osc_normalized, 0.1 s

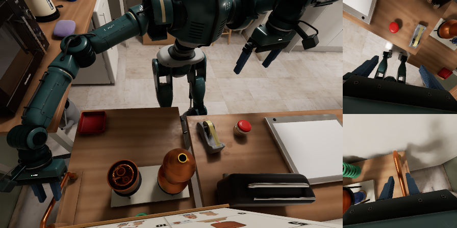R 517 -709 154, 54 -15 -83, -26 -96 1, 32. L 416 -11 420, 0 0 -100, 0 -100 0, 110. Base. Camera 688 -442 732, -48 29 -83, 37 92 10

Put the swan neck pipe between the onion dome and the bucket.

[0.002, 0.001, -0.045, 0.000, 0.000, 0.000, 0.42, 0.000, 0.000, 0.000, 0.000, 0.000, 0.000, -1.00, 0.000, 0.000, 0.000]
